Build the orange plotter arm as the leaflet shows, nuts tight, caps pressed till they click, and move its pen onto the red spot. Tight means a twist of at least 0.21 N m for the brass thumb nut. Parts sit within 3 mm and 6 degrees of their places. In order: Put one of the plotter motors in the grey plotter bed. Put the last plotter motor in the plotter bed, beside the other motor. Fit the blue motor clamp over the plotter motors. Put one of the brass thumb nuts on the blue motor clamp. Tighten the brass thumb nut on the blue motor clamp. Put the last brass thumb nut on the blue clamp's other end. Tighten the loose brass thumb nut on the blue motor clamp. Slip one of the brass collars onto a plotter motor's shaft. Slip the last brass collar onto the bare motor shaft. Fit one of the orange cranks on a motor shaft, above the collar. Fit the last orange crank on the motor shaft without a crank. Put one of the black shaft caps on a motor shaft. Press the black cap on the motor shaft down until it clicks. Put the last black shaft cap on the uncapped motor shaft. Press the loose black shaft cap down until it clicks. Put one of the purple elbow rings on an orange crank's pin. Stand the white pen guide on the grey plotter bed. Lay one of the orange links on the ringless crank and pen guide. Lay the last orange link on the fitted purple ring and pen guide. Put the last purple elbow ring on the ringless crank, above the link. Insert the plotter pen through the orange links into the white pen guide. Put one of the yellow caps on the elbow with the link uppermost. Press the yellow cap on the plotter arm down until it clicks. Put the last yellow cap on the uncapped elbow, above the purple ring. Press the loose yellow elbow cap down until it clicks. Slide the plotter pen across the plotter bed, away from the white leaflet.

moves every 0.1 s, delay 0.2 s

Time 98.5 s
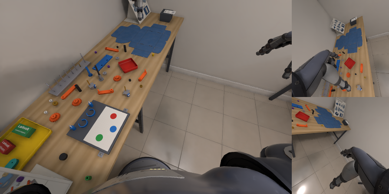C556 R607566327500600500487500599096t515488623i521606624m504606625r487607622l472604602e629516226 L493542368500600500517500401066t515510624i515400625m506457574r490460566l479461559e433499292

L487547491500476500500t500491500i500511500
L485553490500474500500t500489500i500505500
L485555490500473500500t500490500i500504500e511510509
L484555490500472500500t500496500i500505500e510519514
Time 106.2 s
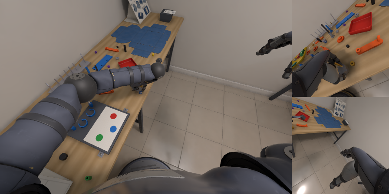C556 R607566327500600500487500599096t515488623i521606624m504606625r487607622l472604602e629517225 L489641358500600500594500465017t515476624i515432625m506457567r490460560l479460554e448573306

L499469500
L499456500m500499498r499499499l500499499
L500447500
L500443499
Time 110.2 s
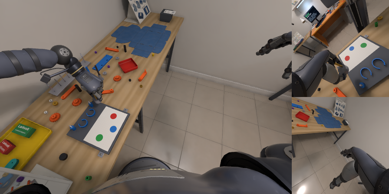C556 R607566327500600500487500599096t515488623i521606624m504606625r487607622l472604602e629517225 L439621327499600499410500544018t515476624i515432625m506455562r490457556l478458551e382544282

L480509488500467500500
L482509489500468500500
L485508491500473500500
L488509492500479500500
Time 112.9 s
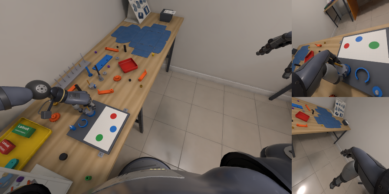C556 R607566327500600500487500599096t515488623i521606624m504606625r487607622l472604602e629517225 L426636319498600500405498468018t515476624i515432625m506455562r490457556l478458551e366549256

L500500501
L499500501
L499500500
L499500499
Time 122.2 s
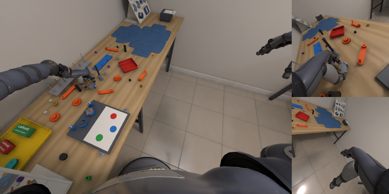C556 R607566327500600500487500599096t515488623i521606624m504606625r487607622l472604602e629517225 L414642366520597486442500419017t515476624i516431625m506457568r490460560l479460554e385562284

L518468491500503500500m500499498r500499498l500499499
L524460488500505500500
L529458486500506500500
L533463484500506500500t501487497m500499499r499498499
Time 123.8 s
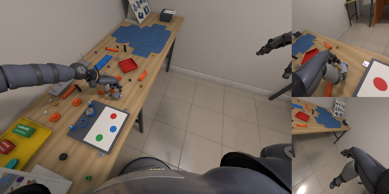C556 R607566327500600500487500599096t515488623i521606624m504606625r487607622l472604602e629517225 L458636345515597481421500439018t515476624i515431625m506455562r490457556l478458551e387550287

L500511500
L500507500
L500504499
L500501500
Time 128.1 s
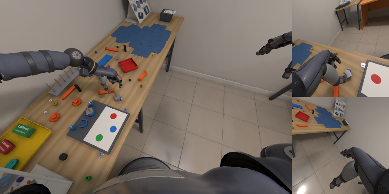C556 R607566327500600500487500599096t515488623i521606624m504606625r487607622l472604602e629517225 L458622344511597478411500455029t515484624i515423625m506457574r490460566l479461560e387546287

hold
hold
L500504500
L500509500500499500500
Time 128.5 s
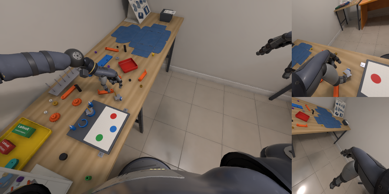C556 R607566327500600500487500599096t515488623i521606624m504606625r487607622l472604602e629517225 L458623344511597478411500455029t515484624i515423625m506457574r490460566l479461560e387546287

L500517500500498500500
L500524500500498500500
L500528500
L500528500
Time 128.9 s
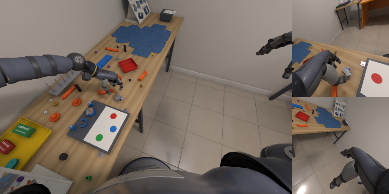C556 R607566327500600500487500599096t515488623i521606624m504606625r487607622l472604602e629517226 L458628344511597479411500453029t515484624i515423625m506457574r490460566l479461560e387549288

L500523500
L500518500
L500512500
L500506500
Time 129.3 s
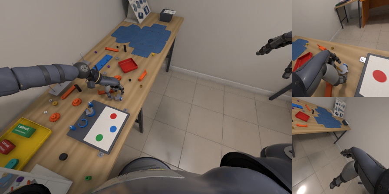C556 R607566327500600500487500599096t515488623i521606624m504606625r487607622l472604602e629517225 L459639344512597478412500453029t515484624i515423625m506457574r490460566l479461560e389556289

hold
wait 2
Lt500496500i500505500
hold
Lt500496500i500505500
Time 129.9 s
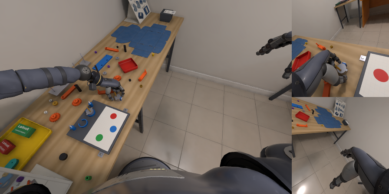C556 R607566327500600500487500599096t515488623i521606624m504606625r487607622l472604602e629517225 L459642344512597479412500453029t515484624i515423625m506457574r490460566l479461560e390558290

Lt500497500i500505500
Lt500497500
Lt500497500i500505500
Lt500497500i500505500
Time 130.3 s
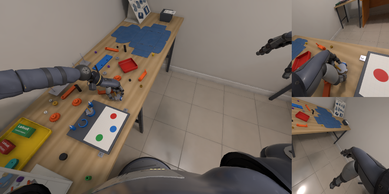C556 R607566327500600500487500599096t515488623i521606624m504606625r487607622l472604602e629517225 L458642344512597479412500453022t515480624i515428625m506457574r490460566l479461560e390558290

Lt500501500i500501500
Lt500495500i501505499m500500499l500500499
Lt501490498i502510497m500500497r500500497l500500497
Lt501485497i502514496l501500497
Lm500500497r500500497
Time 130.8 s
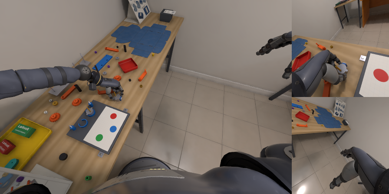C556 R607566327500600500487500599096t515488623i521606624m504606625r487607622l472604602e629517225 L458642344512597479412500453019t515478624i515431626m506457574r490460566l479461560e390558290

Lt501486497i502514497m500500497r500500497l501499497
Lm500500497
Li501514497m500500497r500500497l500500498
Lm500500497r500499497l500500498
hold
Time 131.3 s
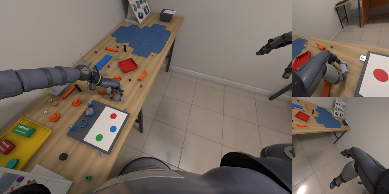C556 R607566327500600500487500599096t515488623i521606624m504606625r487607622l472604602e629517225 L458642344512597479412500453017t515477624i516432625m506457569r490460561l479460555e390558290

L500497500500498500500m500500497r500499497l500499498
L500491500500496500500
L500486500500493500500
L500484501500490500500m500499498r500499499l500499499
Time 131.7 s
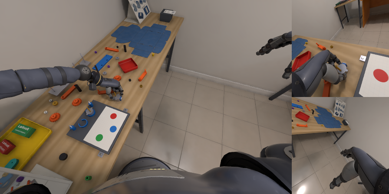C556 R607566327500600500487500599096t515488623i521606624m504606625r487607622l472604602e629517225 L458641344512597479412500452017t515477624i515432625m507457566r490459558l479460553e390557289

L500489501500490500500
L500500500500494500500
L500510500500498500500m500499500r499499499l500499499
L500514501
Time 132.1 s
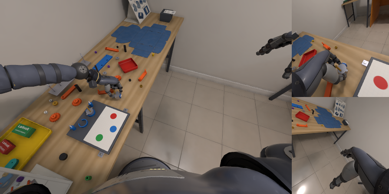C556 R607566327500600500487500599096t515488623i521606624m504606625r487607622l472604602e629517226 L459636345514597481419500441018t515477624i515432625m507456563r490458557l478459552e388551288

L500512500
L500508499
hold
L500501500
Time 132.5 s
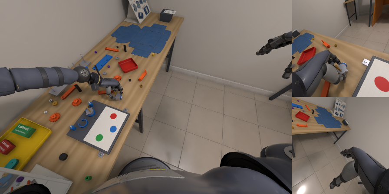C556 R607566327500600500487500599096t515488623i521606624m504606625r487607622l472604602e629517225 L459641345515597481420500439018t515477624i515432625m507455563r490458556l478458551e388554289

hold
hold
Lt501489498i502510498r500499500
Lt500496499i501503499r500499500
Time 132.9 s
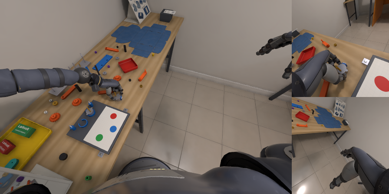C556 R607566327500600500487500599096t515488623i521606624m504606625r487607622l472604602e629517226 L459642345515597481420500439018t515477624i515432625m507455563r490458556l478458551e389555289

Lt500501500i500499500r500501500
Lt500502500i500498500r500501500
Lt500503500i500497500
Lt500504500i500496500
Lt500507500i500492500m500501505r500501502l501502503
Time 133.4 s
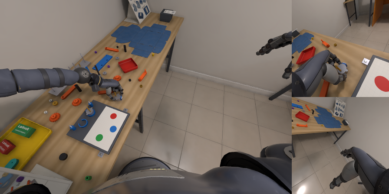C556 R607566327500600500487500599096t515488623i521606624m504606625r487607622l472604602e629517225 L459642345515597481420500440021t515479624i515430626m507455563r490458556l478458551e389554289

Lt500504500m500501506r500501506l500501503
Li500496500m500500506l501502506
Lm500500506l500501504
Lm500501505r500500502
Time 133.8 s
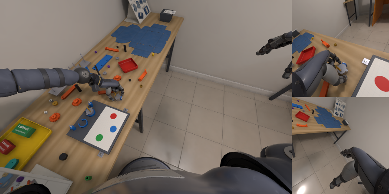C556 R607566327500600500487500599096t515488623i521606624m504606625r487607622l472604602e629517225 L459642345515597481420500440030t515484624i515422626m507456568r490459560l478459553e389554289

L499498500r500500502l500500502
L499494500r500500502
L500487500m500500501r500500502l501500502
L500480500r500500502
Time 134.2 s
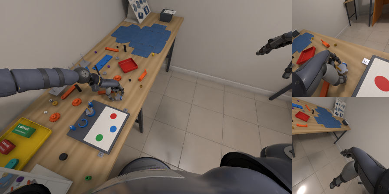C556 R607566327500600500487500599096t515488623i521606624m504606625r487607622l472604602e629517225 L459642345515597481420500440030t515484624i515422626m507457573r490459563l478460557e388554289

L500474500
L500470500r500500501l500501501
L500468499
L500469499
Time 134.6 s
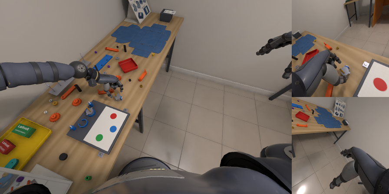C556 R607566327500600500487500599096t515488623i521606624m504606625r487607622l472604602e629517225 L459632345515597481420500439030t515484624i515422626m507457574r490459565l479460559e387549288

L500470500
L500472500
L500479500
L500487500
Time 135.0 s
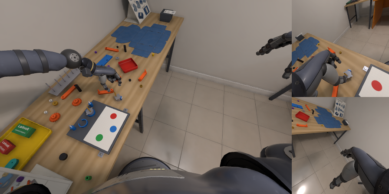C556 R607566327500600500487500599096t515488623i521606624m504606625r487607622l472604602e629517226 L459618345515597481420500439030t515484624i515422626m507457574r490459566l478461560e386540285

L500494500
hold
hold
L501500500500504503500t500501500i500499500
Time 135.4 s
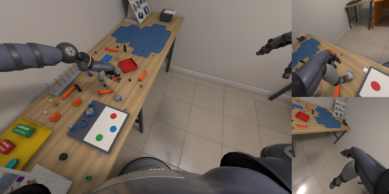C556 R607566327500600500487500599096t515488623i521606624m504606625r487607622l472604602e629517226 L458613345515597481420500439030t515484624i515422626m507457574r490459566l478461560e385536284

L502500500501509507500
L503499500502516511500
L503499500504523515500t500501500i500499500
L504500499506527517500
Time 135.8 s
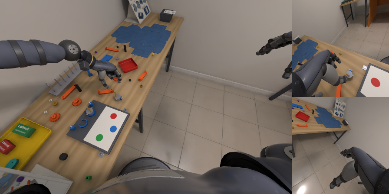C556 R607566327500600500487500599096t515488623i521606624m504606625r487607622l472604602e629517226 L459613345506598481415495448031t515485624i515421626m507457574r490459566l478461560e387535286

L503500498507529518500
L502500497509530517500
L502501497511531515500
L502502496510532512500
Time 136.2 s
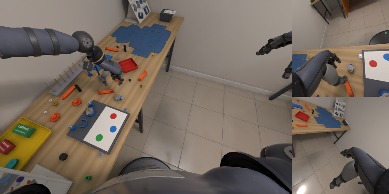C556 R607566327500600500487500599096t515488623i521606624m504606625r487607622l472604602e629517225 L459613345478597492405477480032t515486624i515421626m507457574r490459566l478461560e397531293

L501502497508533508500e507495503
L499503497505533504500
L498505498502532501500
L498507498498531498500
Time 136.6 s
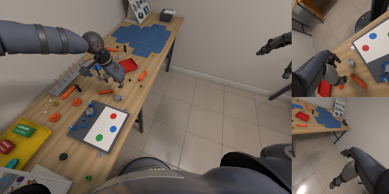C556 R607566327500600500487500599096t515488623i521606624m504606625r487607622l472604602e629517226 L459614345465590525413459527032t515486624i515421626m507457574r490459566l478461560e402527295

L498507500494530496500
L497508501488527493500
L498510501483523492500
L498512502480521493500
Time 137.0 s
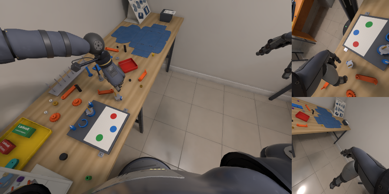C556 R607566327500600500487500599096t515488623i521606624m504606625r487607622l472604602e629517226 L459617344483593532434465566032t515486624i515421626m507457574r490459566l478461560e401534296

L499511503480520495500
L501508502485515497500
L501505500490510498500
hold
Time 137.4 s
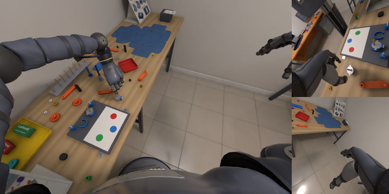C556 R607566327500600500487500599096t515488623i521606624m504606625r487607622l472604602e629517225 L459622344499600506456494590032t515486624i515421626m507457574r490459566l478461560e410547302

L499500500499501501500
L499500500500500501500
hold
hold
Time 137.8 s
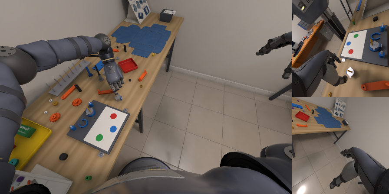C556 R607566327500600500487500599096t515488623i521606624m504606625r487607622l472604602e629517226 L459622344500600500462500592032t515486624i515421626m507457574r490459566l478461560e416550305

L500499500
L499497500
hold
L500500500
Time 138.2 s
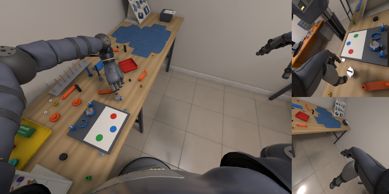C556 R607566327500600500487500599096t515488623i521606624m504606625r487607622l472604602e629517225 L459622344500600500462500592032t515486624i515421626m507457574r490459566l478461560e416550305

L500502500
L500502500
hold
hold
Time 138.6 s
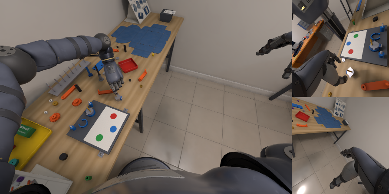C556 R607566327500600500487500599096t515488623i521606624m504606625r487607622l472604602e629517225 L459622344500600500462500592032t515486624i515421626m507457574r490459566l478461560e416550305

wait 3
L500505500
L500510500
L500517500
L500523501500499500500
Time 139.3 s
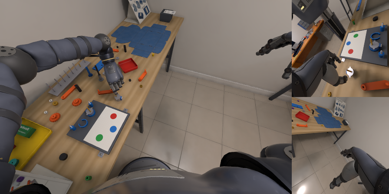C556 R607566327500600500487500599096t515488623i521606624m504606625r487607622l472604602e629517226 L459623344500600500462500592032t515486624i515421626m507457574r490459566l478461560e416551305

L500527500
L500527500
L500524500
L500518500
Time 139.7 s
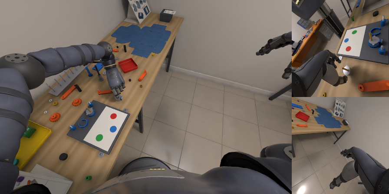C556 R607566327500600500487500599096t515488623i521606624m504606625r487607622l472604602e629517225 L459633344500600500461500592032t515486624i515421626m507457574r490459566l478461560e418557305

L500511500
L500506500
hold
hold
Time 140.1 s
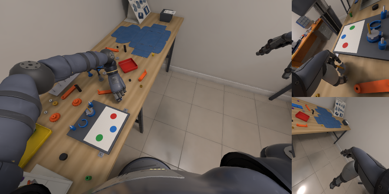C556 R607566327500600500487500599096t515488623i521606624m504606625r487607622l472604602e629517225 L459641344500600500461500592032t515486624i515421626m507457574r490459566l478461560e421562305

hold
Lt500495500i500505500
hold
Lt500495500i500505500
Lt500496500i500506500
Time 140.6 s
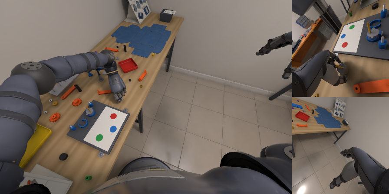C556 R607566327500600500487500599096t515488623i521606624m504606625r487607622l472604602e629517225 L459642344500600500461500592031t515485624i515422626m507457574r490459566l478461560e421562305

Lt500496500i500506500
Lt500496500i500506500
Lt500496500i500506500
Lt499500500i500502500
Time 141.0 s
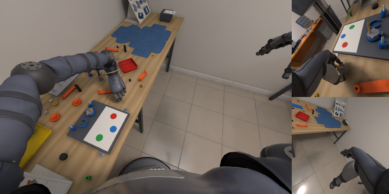C556 R607566327500600500487500599096t515488623i521606624m504606625r487607622l472604602e629517225 L459642344500600500461500592020t515478624i515430626m507457574r490459566l478461560e421562306

Lt500495499i501507498m500500499l501500499
Lt501489498i502512497m500500497r500500497l501499497
Lt501485497i502515496
Lm500500497r500500497l501500497
Lt501484496m500500497r500500497l501500498
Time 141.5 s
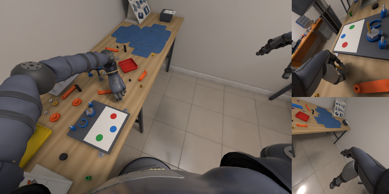C556 R607566327500600500487500599096t515488623i521606624m504606625r487607622l472604602e629517225 L459642344500600500461500592018t515478624i515432625m507457573r490459565l479461559e421562305

Li502514496m500500497l500500498
Lm500500497r500500497l500500498
hold
Lt501486497m500500497r500499497l500499498
L499497500500502500500
L498492501500504500500m500500497r500499498l500499498
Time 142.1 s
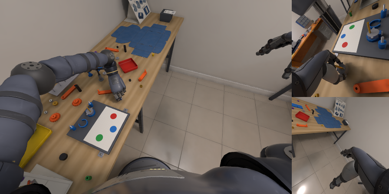C556 R607566327500600500487500599096t515488623i521606624m504606625r487607622l472604602e629517225 L459642344500600500461500592017t515477624i515432625m507456567r490460560l479461554e421562305

L495485503500510500500
L491479505500518500500m500499498r500499498l500499499
L487475508500525500500
L485474510500530500500
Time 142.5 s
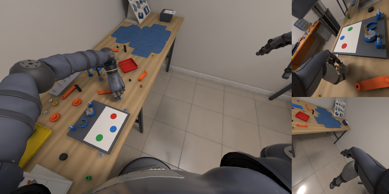C556 R607566327500600500487500599096t515488623i521606624m504606625r487607622l472604602e629517225 L458638345500600500468500595017t515477624i515432625m507456564r490459557l478459552e422560306

L484475510500532501500
L483475510500532501500
L483474510500532501500
L484474510500532500500e502476501
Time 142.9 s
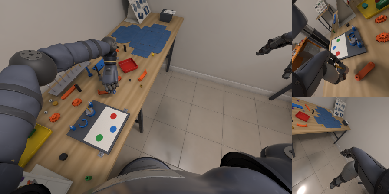C556 R607566327500600500487500599096t515488623i521606624m504606625r487607622l472604602e629517225 L451627349500600500511500599018t515477624i515432625m507455563r490458556l478459551e426554308

L484475510500532500500
L484476510500532501500
L484481510500532501500
L483487510500532500500
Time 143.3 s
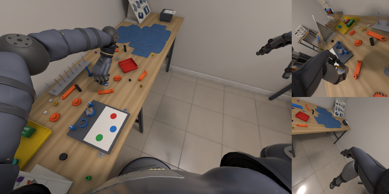C556 R607566327500600500487500599096t515488623i521606624m504606625r487607622l472604602e629517225 L444616354501600500558499582018t515477624i515432625m507455563r490458556l478459551e426543308

L483493511500532500500t502485496r499499500l500499499
L484497511500532500500
L484499510500532500500
L484499510500532500500
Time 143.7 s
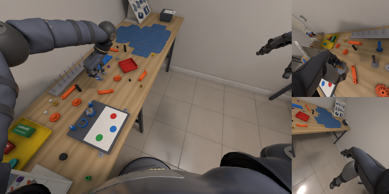C556 R607566327500600500487500599096t515488623i521606624m504606625r487607622l472604602e629517226 L437609358500600500590500544018t515477624i515432625m507455563r490458556l478458551e421535305

L484500510500532500500
L483500510501531500500e478488488
L484500510501531500500e474494486
L484499510500532500500e469502484
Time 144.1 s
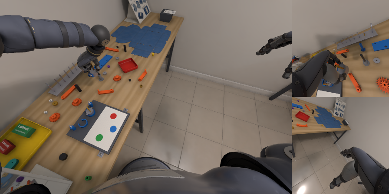C556 R607566327500600500487500599096t515488623i521606624m504606625r487607622l472604602e629517225 L430609363500600499600500502018t516477624i515432625m507455563r489457556l478458551e412531301

L483500510500532500500e468504482
L483500510501532500500e471500481
L484500510501532499500
L484499510500532499500e472508480
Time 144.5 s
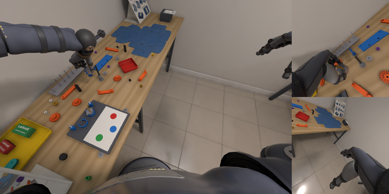C556 R607566327500600500487500599096t515488623i521606624m504606625r487607622l472604602e629517225 L422610368500600499586500449018t516477624i515432625m507455563r489457556l478458551e400530294

L484499510500532500500e472515480
L483500510501532500500e477512482
L484502509501528499500
L487503508500523499500
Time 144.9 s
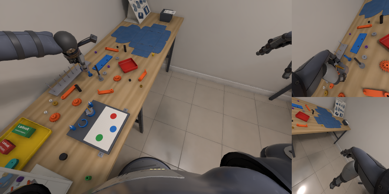C556 R607566327500600500487500599096t515488623i521606624m504606625r487607622l472604602e629517226 L415609372500600499551499414018t516477624i515432625m507455563r489457556l478458551e388533286

L492504505500516500500
L496504503501508500500
L498502501
hold
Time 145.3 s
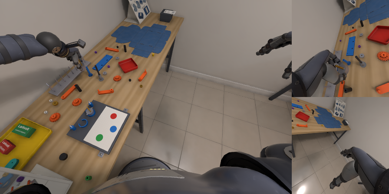C556 R607566327500600500487500599096t515488623i521606624m504606625r487607622l472604602e629517226 L410611376500600499519499402018t516477624i515432625m507455563r489457556l478458551e383537282

L500500499500500500500
hold
hold
B497500500
